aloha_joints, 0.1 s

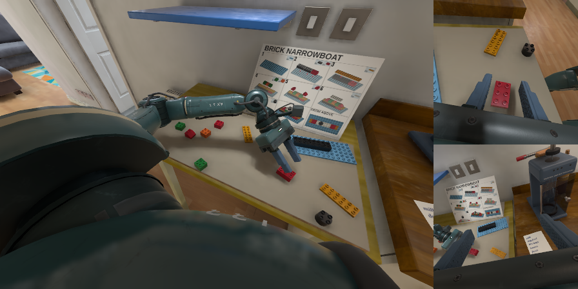R joints 48 75 17 138 -86 86 39, 346 -274 388, 87 33 -38, 34 -94 -5, 110. L joints 60 47 -64 106 -71 62 -50, 423 52 75, -9 -78 -62, -99 11 0, 46. Torso joints 355. Base. Head 41 47. Camera 89 52 423, 51 45 -73, 66 -75 0
[1.050, 0.816, -1.117, 1.857, -1.242, 1.074, -0.867, 0.42, 0.846, 1.317, 0.303, 2.416, -1.506, 1.504, 0.677, 1.00, 0.355, 0.000, 0.000, 0.000, 0.719, 0.818]

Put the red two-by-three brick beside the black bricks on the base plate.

[1.016, 0.808, -1.129, 1.839, -1.259, 1.053, -0.901, 0.42, 0.845, 1.315, 0.304, 2.416, -1.506, 1.505, 0.677, 1.00, 0.355, 0.000, 0.000, 0.000, 0.716, 0.818]
